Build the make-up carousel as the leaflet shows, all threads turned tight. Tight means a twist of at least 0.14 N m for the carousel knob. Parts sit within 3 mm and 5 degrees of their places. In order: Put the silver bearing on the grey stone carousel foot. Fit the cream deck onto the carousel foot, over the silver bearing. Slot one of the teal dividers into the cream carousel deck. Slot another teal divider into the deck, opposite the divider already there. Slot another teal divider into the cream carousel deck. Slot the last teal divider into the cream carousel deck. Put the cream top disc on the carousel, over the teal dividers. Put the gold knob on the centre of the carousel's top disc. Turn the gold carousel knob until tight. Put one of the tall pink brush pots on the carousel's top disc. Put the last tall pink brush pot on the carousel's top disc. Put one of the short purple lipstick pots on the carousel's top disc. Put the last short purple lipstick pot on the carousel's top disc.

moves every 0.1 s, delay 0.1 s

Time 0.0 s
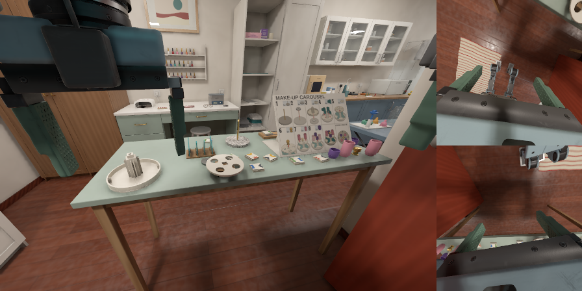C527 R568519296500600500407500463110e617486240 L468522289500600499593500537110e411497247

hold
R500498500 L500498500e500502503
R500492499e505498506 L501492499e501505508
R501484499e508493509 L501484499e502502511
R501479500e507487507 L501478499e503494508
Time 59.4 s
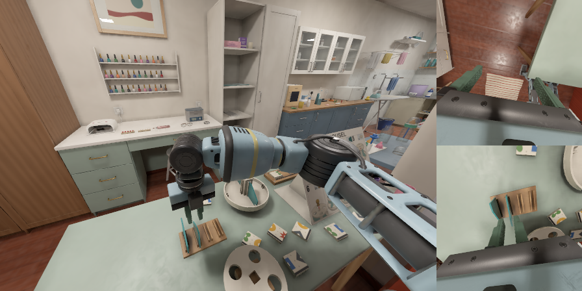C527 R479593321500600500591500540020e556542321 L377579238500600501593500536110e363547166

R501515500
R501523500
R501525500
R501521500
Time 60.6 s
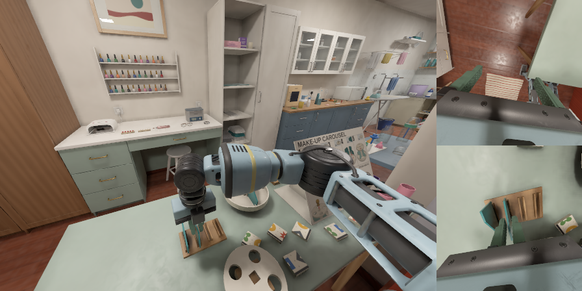C527 R479606321500600500591500540006e557549321 L377579238500600501593500536110e363547166

hold
hold
hold
hold
R499493500
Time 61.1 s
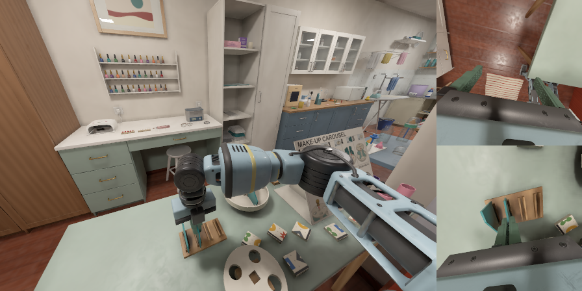C527 R479606321500600500591500540003e557549321 L377579238500600501593500536110e363547166

R499485500
R500472500e500485500
R501462500500501500500e502477499
R504454501500504500500
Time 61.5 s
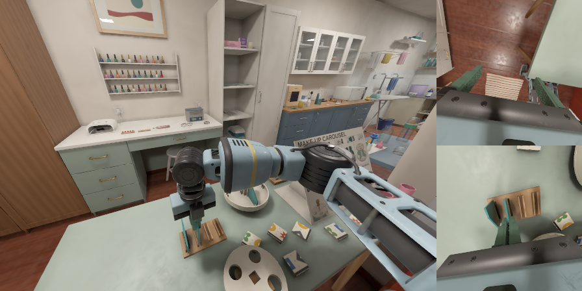C527 R479599321500600501591500540003e556545321 L377579238500600501593500536110e363547166

R508452503499507500500
R514460505499511500500
R519467507500516500500
R526477508500522500500
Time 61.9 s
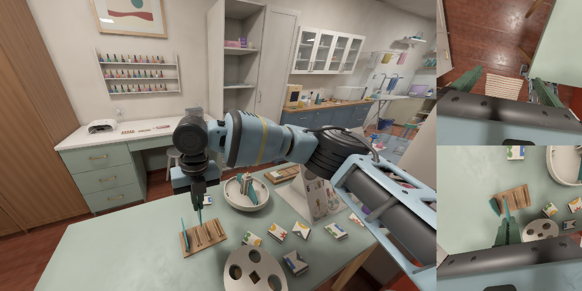C527 R483580323500600500595500531003e559536320 L377579238500600501593500536110e363547166

R531485510500526500500e529489496
R535492514500529500500
R537495518500532500500
R538497523499533500500
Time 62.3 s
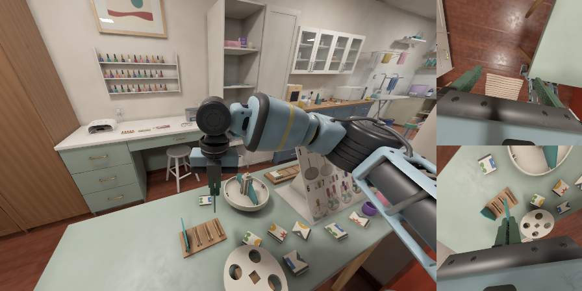C527 R495573327500600501600500494003e571532319 L377579238500600501593499536110e363547166

R538498528500532499500
R537498534500532499500
R536498539500531500500e519498494
R537498545500531500500
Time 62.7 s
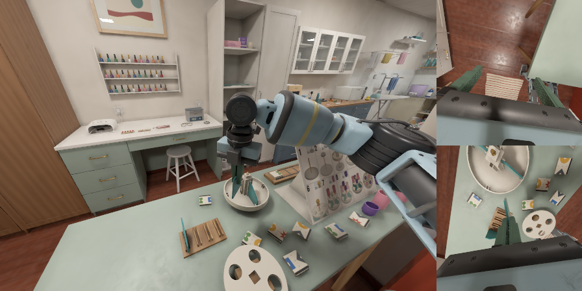C527 R511572339500600500585500448003e583533316 L377578238500600501593500536110e363547166

R536497548500531500500
R534498548500529500500
R531500545501527499500
R524505534501521499500
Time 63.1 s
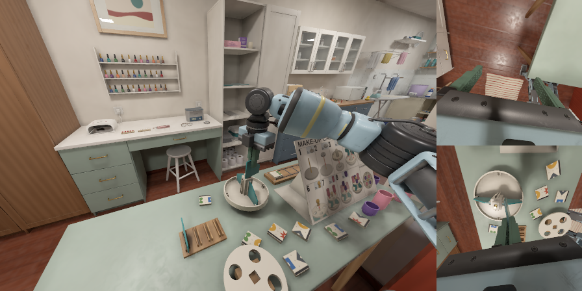C527 R527571359500600499554499416003e588533315 L377578238500600501593500537110e363547166

R516511523501514499500
R508513513501507500500e501503500
R503511505e501500500
R500506501500500500500e500500500
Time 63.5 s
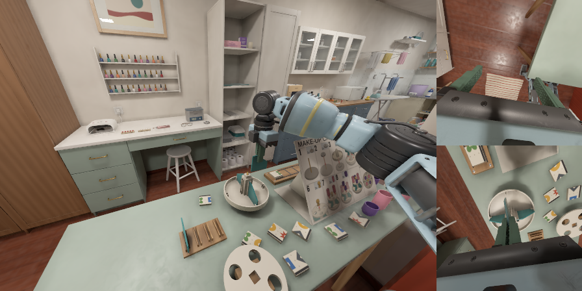C527 R535575370500600500533500405003e587535315 L377579238500600501593500536110e363547166

R500504500
R499500500
hold
hold
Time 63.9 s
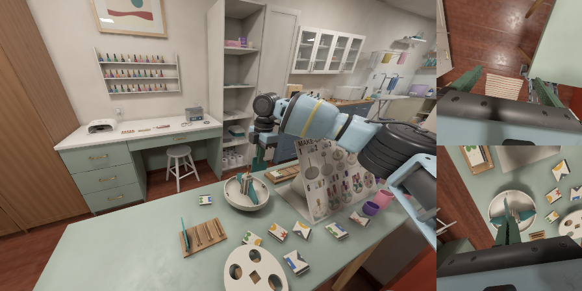C527 R535576370500600500533500405003e587534315 L377578238500600501593500536110e363546166

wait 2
R502505500500501500500
R504509500
R504512500
R501512500
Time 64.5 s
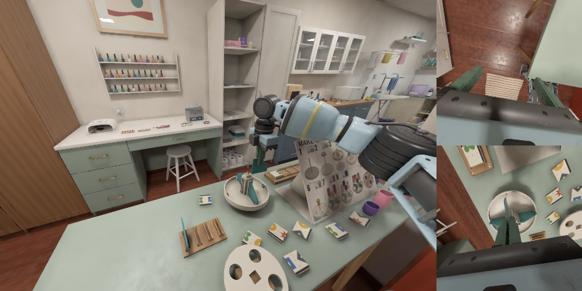C527 R536578370500600500532499405003e588535315 L377578238500600501593500536110e363546166

R500513500
R499515499
R499521499
R499525500
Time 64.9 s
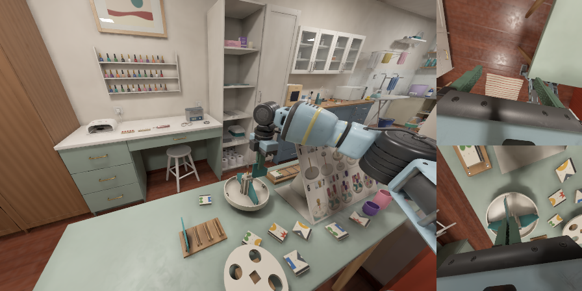C527 R536583370500600500532499405003e589538315 L377578238500600501593500536110e363546166

R499525500
R499520500
R500516500
R500514500
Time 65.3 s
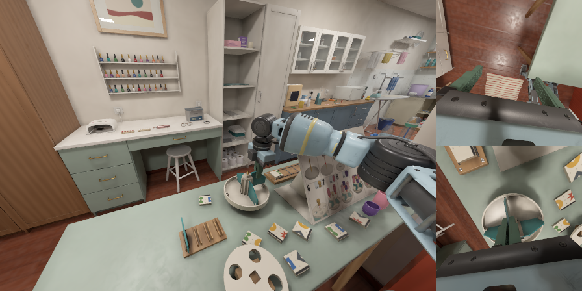C527 R535593369500600500532499405003e590542315 L377578238500600501593500536110e363546166

R500511500
R500508500
R500506500e500500500
R500504500e501498499
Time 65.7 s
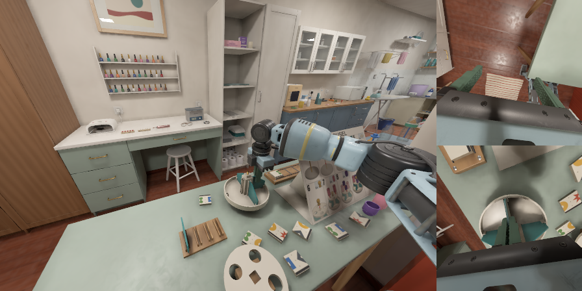C527 R535598370500600500532500405003e590545315 L377578238500600501593500536110e363546166

R500503500
hold
hold
R500503500500500500513
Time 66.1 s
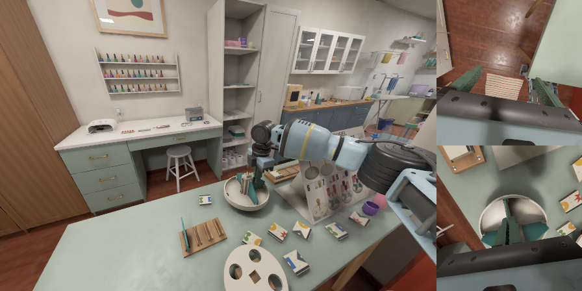C527 R535599370500600500532500405003e590544315 L377578238500600501593500536110e363546166

hold
hold
hold
hold
hold
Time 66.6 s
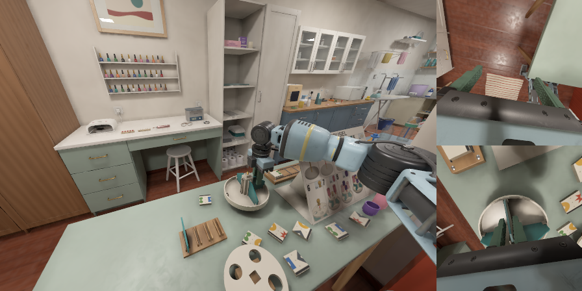C527 R535599369500600500532500405016e590544315 L377578238500600501593500536110e363546166

hold
hold
hold
R500494500
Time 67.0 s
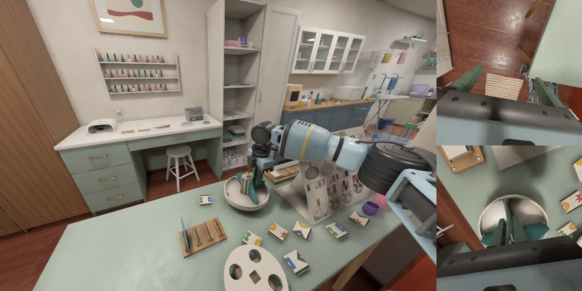C527 R535599369500600500532500405016e590544315 L377578238500600501593500536110e363546166

R500486500
R499475499
R497468498499501500500
R491464493499506500500
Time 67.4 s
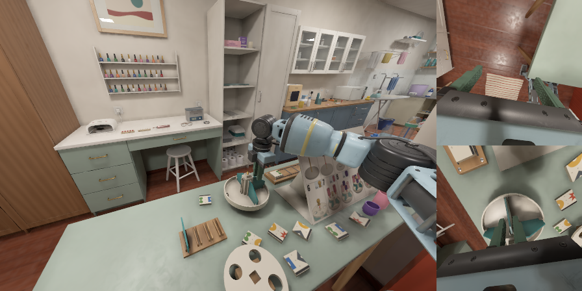C527 R535592369500600500532500405016e590542315 L377578238500600501593500536110e363546166

R483466487500511500504
R471475479500518500500e490484501
R461486471500525500500
R454494466500530500500
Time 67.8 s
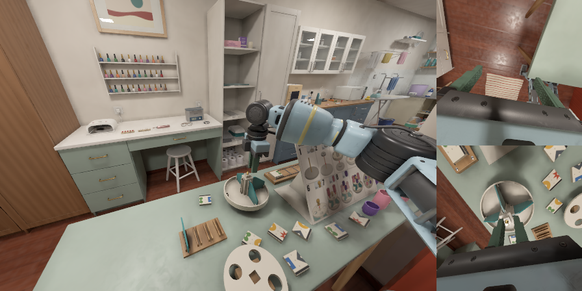C527 R526580363500600500511500401020e587537316 L377578238500600501593500536110e362547166

R452500464500531500500
R450500463500532500500e472493506
R449500463500533500500e469491505
R450500463500533500500e467492504
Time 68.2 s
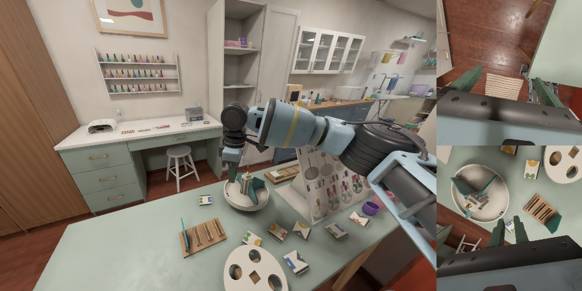C527 R505579347500600500466500406020e578534318 L377578238500600501593500536110e363546166

R451501463500533500500e463493503
R450501462500533500500e460492501
R451501464500532501500e460492499
R458507469500528501500
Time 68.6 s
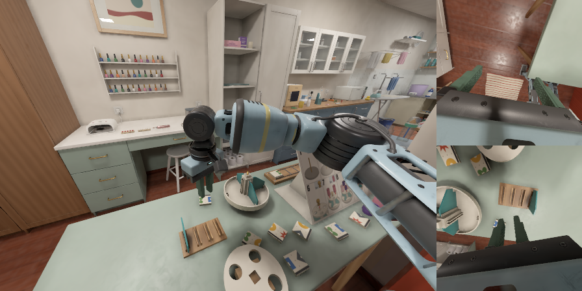C527 R484579331501600500426501432020e562530319 L377578238500600501593500536110e363547166

R466515475500523500500
R477523484500515500500
R487527490499509501500
R494523495499505501500
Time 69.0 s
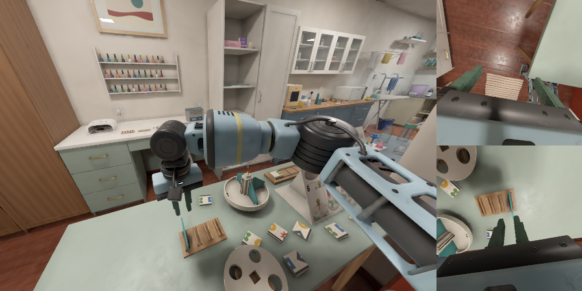C527 R471587321501600500410501457020e548531319 L377578238500600501593500536110e363546166

R498514498
R500508500
R500504501
R500502501
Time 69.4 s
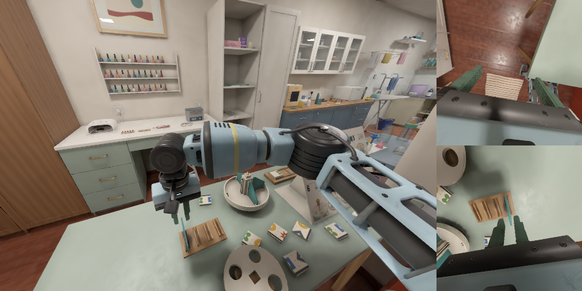C527 R470593321500600500409500460020e547535319 L377578238500600501593500536110e363547166

hold
hold
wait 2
R501507499501500500500
R501514499
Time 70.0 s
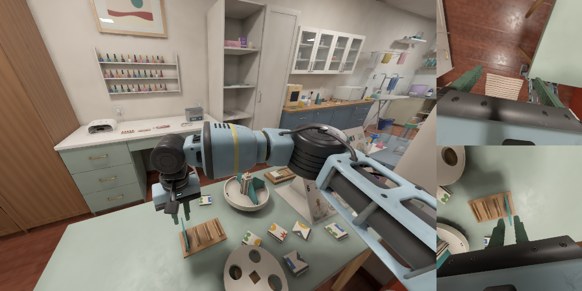C527 R470593321500600500409500459020e547535319 L377578238500600501593500536110e363547166

R501522499e501506501
R500525500
R500520500
R500512499
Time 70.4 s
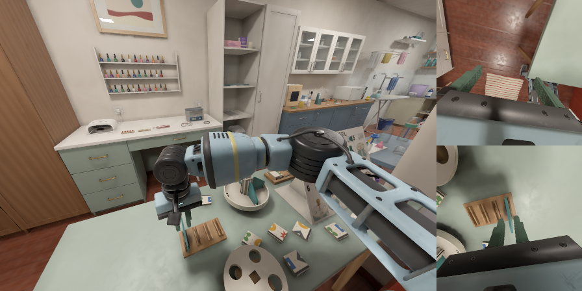C527 R470601320500600500409500459020e547538320 L377578238500600501593500536110e363546166

R500507500
R500504500
hold
hold
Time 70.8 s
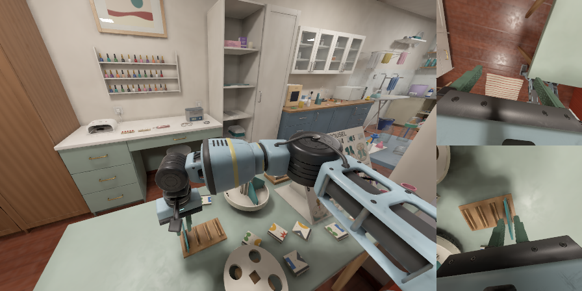C527 R470605320500600500409500459020e547540320 L377578238500600501593500536110e363546166

R500500500500500500480
hold
hold
hold
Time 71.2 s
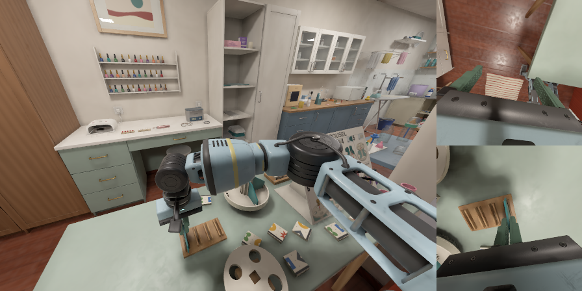C527 R470605320500600500409500459004e547540320 L377578238500600501593500536110e363546166

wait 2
R500494500
R501487500500501500500
R502478502500503500500
R505473506500506500500
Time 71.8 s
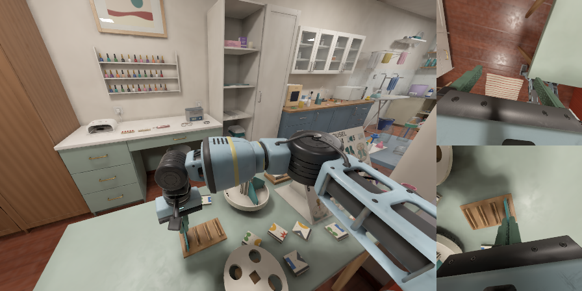C527 R470602320500600500408500460003e547539320 L377578238500600501593500536110e363546166

R513475513500514500500
R521482520500522500500
R526486524500528500500e522489500
R528487527500530500500
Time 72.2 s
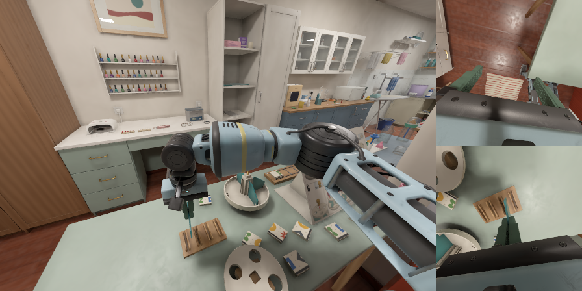C527 R475593325500600500402500479003e553535320 L377578238500600501593500536110e363546166

R529487528500532500500
R529488528500532500500
R529487529500532500500
R529487529500532500500e519492497
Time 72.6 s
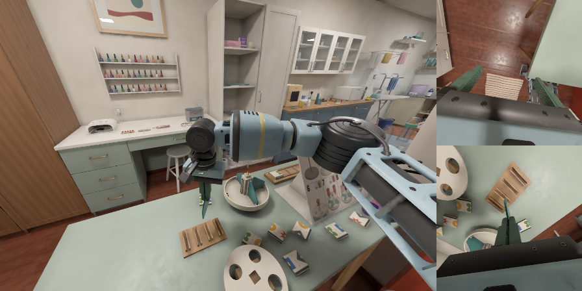C527 R487587337500600500403500525003e563532319 L377578238500600501593500536110e363546166

R529487529500532500500
R529487528500532500500
R529488528500531499500
R528488528500531499500
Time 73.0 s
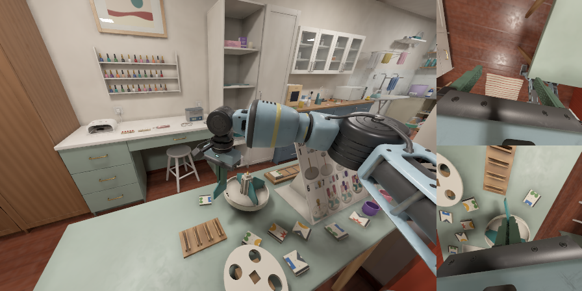C527 R500582349500600500426500567003e571529318 L377578238500600501593500536110e363546166

R524489524500528500500
R521491520501523500500e508494497
R514494513501515500500
R508496507500508500500
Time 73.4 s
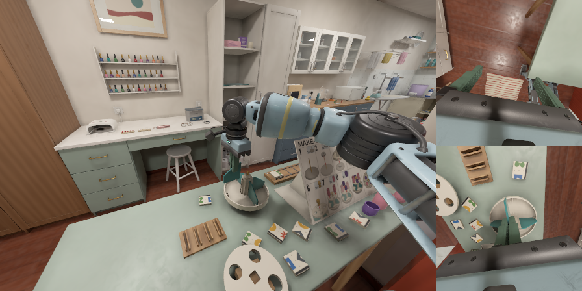C527 R511577360500600500459501591003e575528317 L377578238500600501593500536110e363546166

R504499504500504500500
R501499502500502500500
hold
R500500500
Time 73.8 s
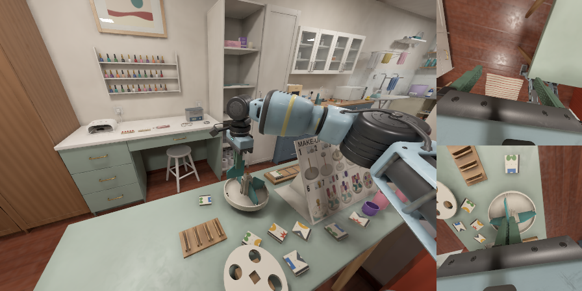C527 R513576362500600500467500594003e575527317 L377578238500600501593500536110e363547166

hold
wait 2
R499504500500501500500
R499509500
R499512500
